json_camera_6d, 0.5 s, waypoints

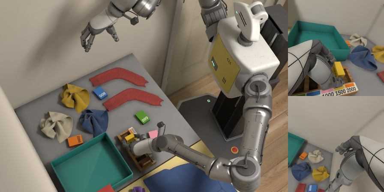R -161 -200 1311, -6 52 85, -94 26 -22, 104, tips 9 -10 133, 25 112 135, 7 113 135, -11 113 131. L -66 197 1571, -45 -19 87, 83 -45 33, 24, tips 14 -21 134, 17 -75 136, 7 -48 71, -11 -46 63. Base. Camera 1504, 6 -52 -85
{"right": {"position": [-0.161, -0.200, 1.311], "rotation": [0.341, 0.812, -0.474, -0.938, 0.263, -0.224], "gripper": 0.104, "thumb": [0.009, -0.010, 0.133], "index": [0.025, 0.112, 0.135], "middle": [0.007, 0.113, 0.135], "ring": [-0.011, 0.113, 0.131]}, "left": {"position": [-0.066, 0.197, 1.571], "rotation": [-0.329, -0.874, -0.357, 0.829, -0.449, 0.334], "gripper": 0.024, "thumb": [0.014, -0.021, 0.134], "index": [0.017, -0.075, 0.136], "middle": [0.007, -0.048, 0.071], "ring": [-0.011, -0.046, 0.063]}, "base": [0.000, 0.000, 0.000]}

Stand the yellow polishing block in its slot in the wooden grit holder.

{"right": {"position": [-0.162, -0.200, 1.311], "rotation": [0.341, 0.811, -0.475, -0.938, 0.263, -0.224], "gripper": 0.104, "thumb": [0.009, -0.010, 0.133], "index": [0.025, 0.112, 0.135], "middle": [0.007, 0.113, 0.135], "ring": [-0.011, 0.113, 0.131]}, "left": {"position": [-0.066, 0.197, 1.570], "rotation": [-0.331, -0.874, -0.356, 0.829, -0.450, 0.333], "gripper": 0.027, "thumb": [0.014, -0.019, 0.134], "index": [0.016, -0.077, 0.136], "middle": [0.007, -0.049, 0.068], "ring": [-0.011, -0.046, 0.061]}, "base": [0.000, 0.000, 0.000]}
